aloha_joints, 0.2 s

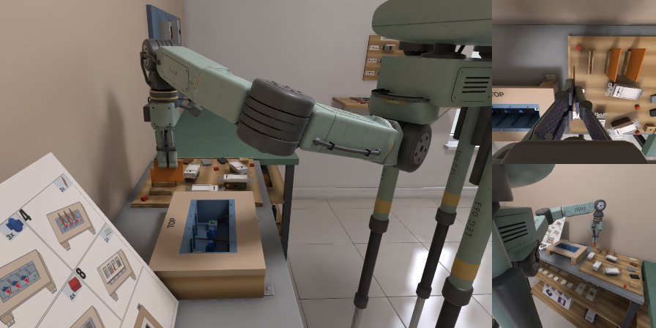R joints -27 104 79 93 75 99 121, 712 -192 126, 1 0 -100, -18 -98 0, 1. Torso joints 590. Base. Camera 700 553 405, -23 -90 -37, -97 23 2
[-0.470, 1.819, 1.382, 1.628, 1.316, 1.733, 2.117, 0.01, 0.590, 0.000, 0.000, 0.000]

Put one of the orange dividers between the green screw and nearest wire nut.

[-0.647, 1.828, 1.305, 1.779, 1.258, 1.769, 2.121, 0.00, 0.589, 0.000, 0.000, 0.000]
